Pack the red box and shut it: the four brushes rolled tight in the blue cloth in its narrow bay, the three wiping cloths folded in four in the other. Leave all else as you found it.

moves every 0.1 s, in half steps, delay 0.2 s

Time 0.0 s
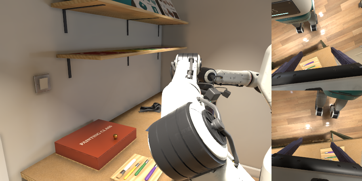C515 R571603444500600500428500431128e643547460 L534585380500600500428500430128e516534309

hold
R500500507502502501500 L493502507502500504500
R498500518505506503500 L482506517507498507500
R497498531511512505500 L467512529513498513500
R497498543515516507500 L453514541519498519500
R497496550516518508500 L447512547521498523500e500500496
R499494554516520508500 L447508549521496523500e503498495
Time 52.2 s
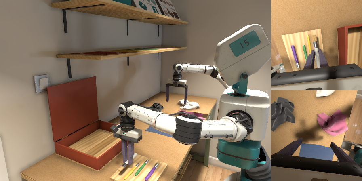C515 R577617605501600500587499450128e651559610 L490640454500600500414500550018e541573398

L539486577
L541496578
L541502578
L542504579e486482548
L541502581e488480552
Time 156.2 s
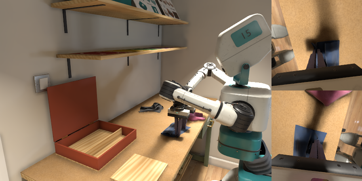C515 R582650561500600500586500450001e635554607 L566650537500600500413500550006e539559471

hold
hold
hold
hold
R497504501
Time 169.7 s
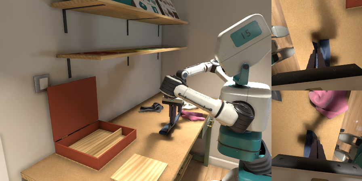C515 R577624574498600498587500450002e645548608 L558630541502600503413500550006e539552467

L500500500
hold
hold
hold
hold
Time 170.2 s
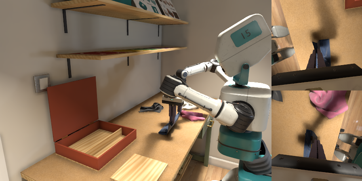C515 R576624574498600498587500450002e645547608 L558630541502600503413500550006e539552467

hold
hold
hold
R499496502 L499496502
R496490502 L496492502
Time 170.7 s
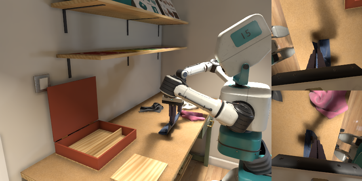C515 R576624574498600498587500450002e645547608 L558630541502600503413500550006e539552467

R493486503497500501500 L492486505
R492482505 L491482506
R491480506 L491480506
R490480505e495488492 L492480505
R490482505 L490480505
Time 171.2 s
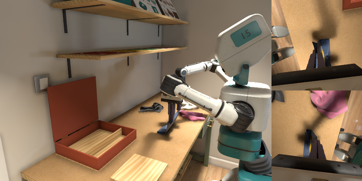C515 R575620575498600496587500450002e645547608 L556627543502600503413500550006e540551467

R490482505 L489482507
R489482507 L489482507
R489482507 L490482508
R491486506 L491486506
R493490503 L493492503
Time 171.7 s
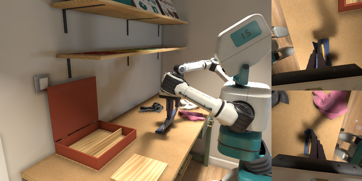C515 R572615577498600496586500450002e644545606 L553621544502600503413500550006e541550468

L496496502
hold
R499500502 L500500500
hold
R500500500
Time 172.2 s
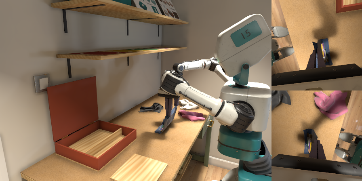C515 R571613577498600496587500450002e643545606 L552620545502600503413500550006e541550469

hold
hold
R499498502 L498498499
R496496502 L497494501
R496492502 L495492504
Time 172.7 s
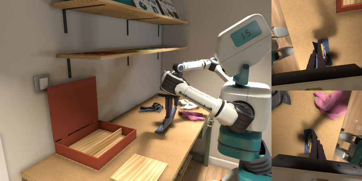C515 R571613578498600496587500450002e643545606 L552620545502600503413500550006e541550468

R493490503 L495490504500502500500
R492490505 L493490503
R492490505 L492490505
R492490505 L492490505
R492490505 L493488503
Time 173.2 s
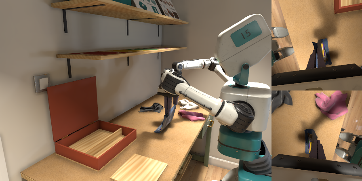C515 R569611578498600496587500450002e642544605 L550617546502600503414500551006e541550469

R493492503 L496490502e504492500
R496494502501500498500 L496494502e504492500
R499496502
hold
L500500500
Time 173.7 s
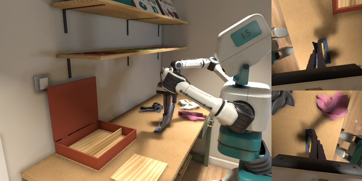C515 R568609579499600497587499450002e640544604 L549615547502600503414500551006e542548469

hold
hold
R507502497 L507502497
R514506492 L511506493499500497500
R523510486498500499500e512496503 L518508490
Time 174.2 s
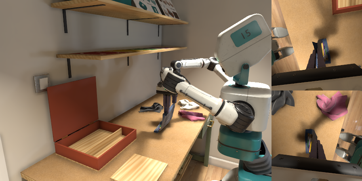C515 R568609579499600497587499450002e640543604 L549615546502600503414500551006e542548470

R528512482498500496500 L525512487498498496500
R531512482498500496500 L526510486497498493500
R531512482498500496500 L526512486497500493500
R530514483496500495500 L525514487498500496500
R530516483496500495500 L525516487498500496500
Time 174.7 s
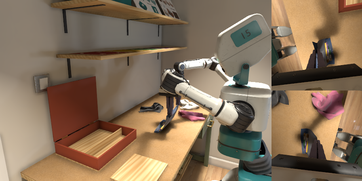C515 R574612575500600496586498450002e644543605 L555618543506600501413504550006e541549468

R527520484498500496500 L523518486498500496500
R526522486498500496500 L520520487498500496500e498502496
R526522486498500496500 L520520487498500496500
R526522486498500496500e510502504 L522518488498500496500
R526522486498500496500e508500503 L522518488498500496500
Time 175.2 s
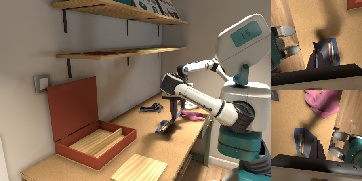C515 R582617571504600493586493450002e647545607 L561622540509600499414508550006e540550467

R526522486498500496500 L522520488498500496500
R526524486498500496500 L522520488498500496500
R523526486498500496500 L519520488498500496500
R523526486498500496500 L519522488498500496500
R525526487498500496500 L519522488498500496500
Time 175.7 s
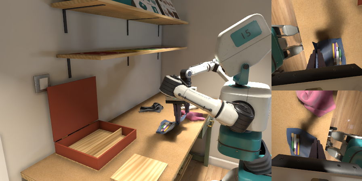C515 R589623567507599492586490450002e649547609 L567628536512599497414512550006e539552466

R522526488498498496500 L519522488498500496500
R522526488498500496500 L519520488498500496500
R523526486498500496500 L519522488498500496500
R523526486498500496500 L521522490
R522526488498500496500e501504503 L521520490499500497500e500504500
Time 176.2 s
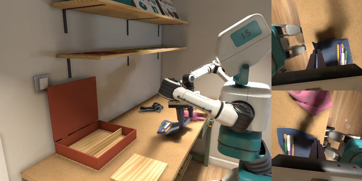C515 R595630563510599490586486450002e650550610 L572634533515599495414516549006e538555466

R524526489496500495500e502504501 L519520488498500496500e500504500
R523524486498500496500 L519520488499500494500e497508501
R523524486498500496500 L522520488499500494500
R523526486498500496500 L522520488498500496500
R525526487496500495500 L522520488498500496500
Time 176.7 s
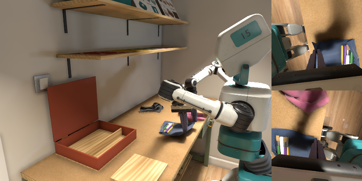C515 R601637560514598488585482451002e650551611 L578639530519598494415519549006e537557466

R525524487498500496500 L522520488498500496500
R523524486498500496500 L520518487498500496500
R518520490498500496500 L516516489498500496500
R513514494 L511510493
R507508497 L507506497
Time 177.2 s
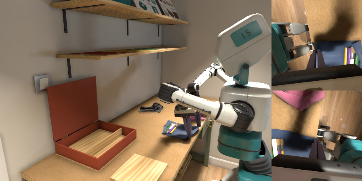C515 R608644556518597485584477451002e650554612 L584645527522597492416523549006e536560467

hold
hold
hold
hold
hold
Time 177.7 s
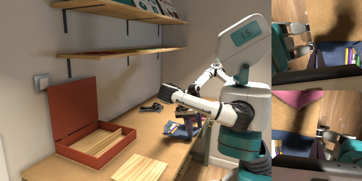C515 R609646555518597485584477452002e650556613 L585646526523597491416524548006e536561467

L500498500500500500520
hold
L500500500
hold
hold
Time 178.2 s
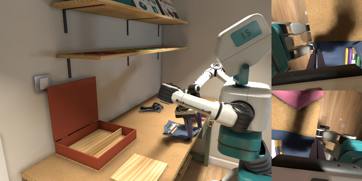C515 R609646555518597485584477452002e650555613 L585646526523597491416524548006e536561467

R501500498
hold
hold
hold
L501488498501500503500
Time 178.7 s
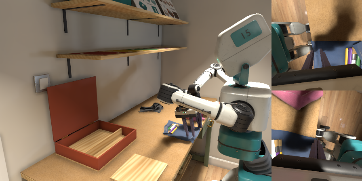C515 R609646555518597485584477451002e650555613 L585646526523597491416524548026e536561467

L499476494
R500500500 L487468499503500507500
L472470506505500508500e505474489
L457476515505502508500e504480490
L447482521503500507500e502490494
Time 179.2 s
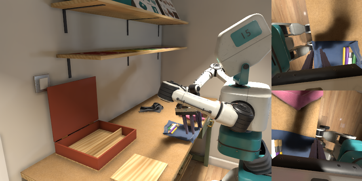C515 R609646555518597485584477451002e650555613 L583641526519598493415520549026e536558466

L443486523504500509500
L443488523504500509500
L443492526505500508500
L443500526503500507500
L445508524500500507500
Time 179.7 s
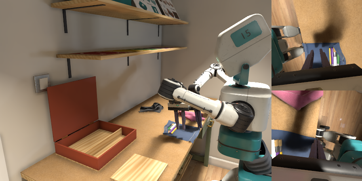C515 R609646555518597485584477452002e650556613 L568636532512599497414512550026e537555464

L445512524500500507500e504502512
L443512526502500508500
L443512526502500508500
L446514522500500507500
L448516522501500506500
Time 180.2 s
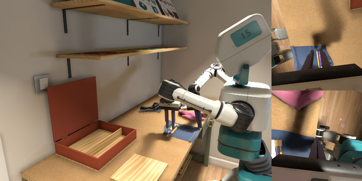C515 R609646555518597485584477451002e650556613 L553638539506600498414506550026e537557467

L466520516
L485524509
L495516504
hold
hold
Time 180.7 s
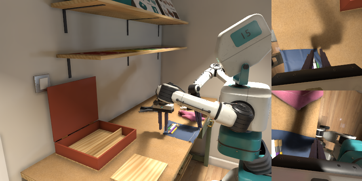C515 R609646555518597485584477452002e650556613 L544644543503600498414504550026e537562470

hold
L497504501
L497508501
L500512500
L500514500501500503500
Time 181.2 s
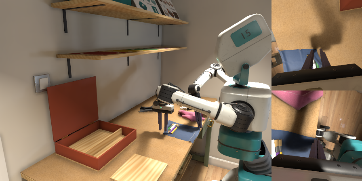C515 R609646555518597485584477452002e650556613 L543645543503600498414503550026e537563470

L497516501
L497514501e501498498
L498512499
L500508500
hold
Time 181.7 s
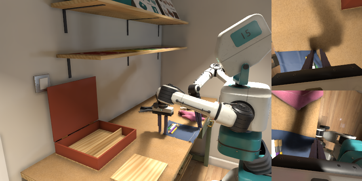C515 R609646555518597485584477452002e650556613 L543648543502600499413502550026e537564471

hold
hold
L500502500
hold
L500504500
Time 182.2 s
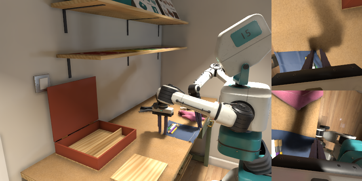C515 R609646555518597485584477452002e650556613 L543649543502600499414502550026e537564471

L500504500
L500504500
L500504500
hold
L500502500
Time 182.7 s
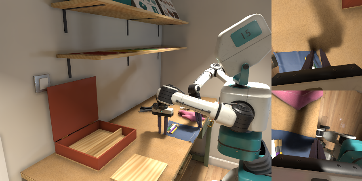C515 R609646555518597485584477452002e650556613 L543650543502600499414502550026e537564471

hold
hold
hold
hold
L497502501
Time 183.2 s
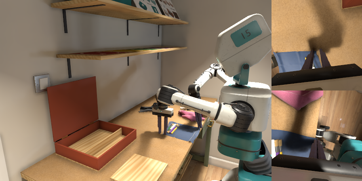C515 R609646555518597485584477452002e650556613 L543650543502600499414502550026e537565471

L491504504
L486504508
L483504508
L484504506
L484504506
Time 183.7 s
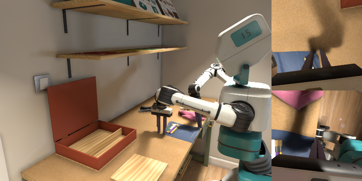C515 R609646555518597485584477451002e650556613 L541650544502600499414503550027e537565472

L483502508
L483502508
L483504508
L486504508
L486502508
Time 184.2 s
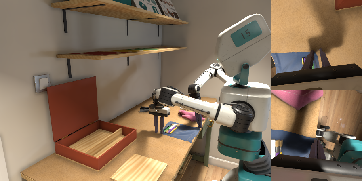C515 R609646555518597485584477452002e650556613 L537650546502600498414503550027e538567473

L483502508
L483504508502500501500
L486502508
L486502508
L483502508
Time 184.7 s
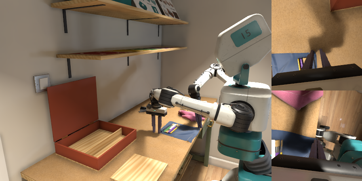C515 R609646555518597485584477452002e650556613 L533650548502600499414502550027e538568475

L487502506
hold
hold
hold
R500500500499500497525
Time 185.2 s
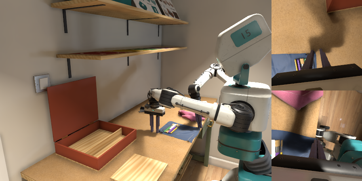C515 R609646555518597485584477452002e650556613 L531650549502600499414502550026e539570477

hold
R500500500500500500500
hold
hold
hold
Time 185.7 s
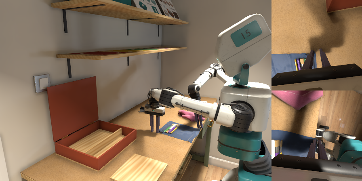C515 R609646555519597485584476452021e649556613 L531650549502600499414502550026e539570477

hold
hold
hold
R500488500502500501500
R500476500502500504500 L499500502
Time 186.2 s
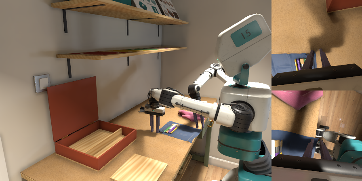C515 R609646555519597485584476451027e649556613 L531650549502600499414502550026e539570477

R489472507503500507500 L499498502
R472474518505500508500 L502496501
R456480524504500505500e493486493 L502494501
R449486529504500505500e484490492 L502494501
R445488531504500505500e484494495 L502494501498500499500
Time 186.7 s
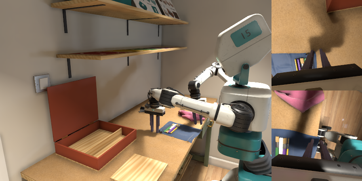C515 R605639558514598488585482451027e652553612 L531650549502600499414502550026e539569477

R445488531505500508500e484496495
R445488531505500508500e484496495 L503498502
R445490531505500508500e483496494 L505500503
R445498531504500505500e477500492 L504500505
R445504531504500505500e470504491 L502500504
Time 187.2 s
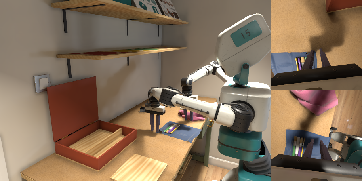C515 R590636566509599491586488450027e647552611 L531649550502600498414503550026e540569477

R446506530505500503500e469504490 L505500503
R444506528505500503500e467504489 L505500503
R443508530504500505500e467506489 L505500503
R443508530504500505500 L504500505
R446508530505500503500 L505502503
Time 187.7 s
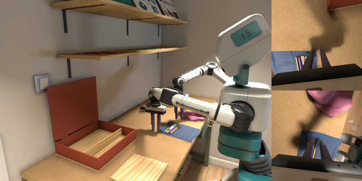C515 R575637575506600495586492450027e639552608 L532649551502600498413503550026e540569478

R444508528505500503500 L505502503
R446510530504500505500 L505500503
R449514529 L505500503
R460518522e474508486 L503500502
R474518514502500501500e479508489 L501500503
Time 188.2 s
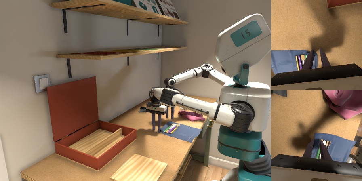C515 R560640583503600498586496450027e629556605 L534649552502600498414503550026e541569479

R487510509
hold
hold
hold
R507502500498500499500
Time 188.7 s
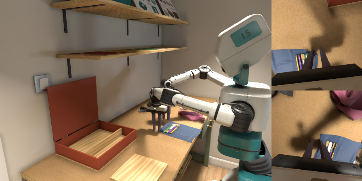C515 R555643586503600499586497450027e625558602 L534649552502600498414503550026e541569480

R514504500496500495500
R523506501495500490500
R528508501494500487500
R532508501491500487500
R532508501491500487500
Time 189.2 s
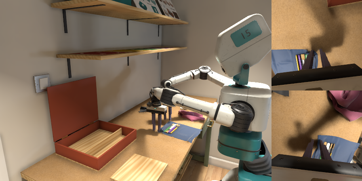C515 R559644586508600496586491450027e625559603 L534649552502600498414503550026e541569480

R528510501493500489500
R522514500496500491500
R515516498
R508514498
R503508499
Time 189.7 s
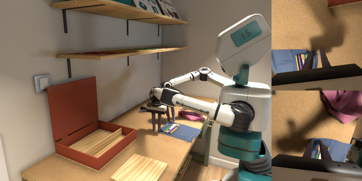C515 R566647586517598490585480451027e626562605 L534649552502600498414503550026e541569480

R500504500
hold
hold
hold
hold
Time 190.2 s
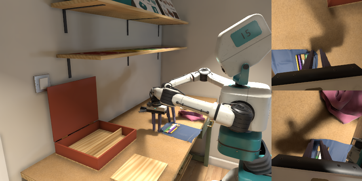C515 R567648586517598490585480451027e626563605 L534649552502600498413503550026e541569480

hold
R500502500
hold
hold
hold
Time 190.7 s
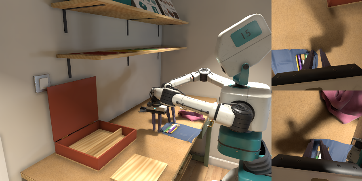C515 R567648586517598490585480451027e626563605 L534649552502600498414503550026e541569480

hold
R504500498
R508502495
R511500493
R514498492
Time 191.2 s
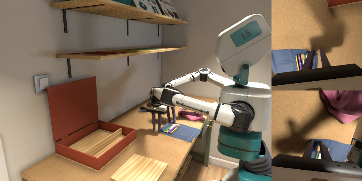C515 R567649585517598490585480451027e627563605 L534649552502600498414503550026e541569480

R514500492
R511500493
R511502493
R513502491
R514502492
